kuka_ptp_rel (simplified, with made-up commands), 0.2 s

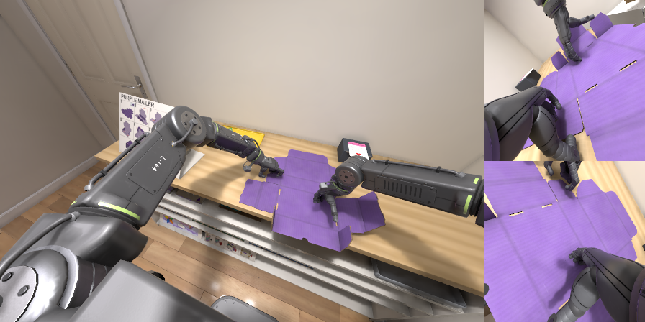R joints 97 31 -121 90 93 -59 34, 501 -138 39, -48 -22 -85, 78 34 -53, 81, tips 13 -26 94, 18 103 95, 4 103 95, -10 105 93, -24 101 75. L joints 95 17 -146 61 19 32 79, 609 80 11, 4 -14 -99, -32 94 -15, 31, tips 12 -9 91, 13 -69 92, 5 -37 62, -8 -34 55, -18 -33 50. Torso joints 751. Base. Camera 124 30 566, 67 26 -69, 37 -93 0

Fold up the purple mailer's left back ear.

R: PTP_REL {A1 -0.01, A2 -0.10, A3 -0.18, A4 -0.07, A5 0.05, A6 0.18, A7 0.00}
R: SET_middle({middle_x -0.9, middle_y -0.8, middle_z 0.0})
L: PTP_REL {A1 -0.72, A2 -0.52, A3 1.54, A4 -0.57, A5 -3.81, A6 -0.73, A7 3.26}
L: GRIP(31.3)
SET_torso({t1 1.0})
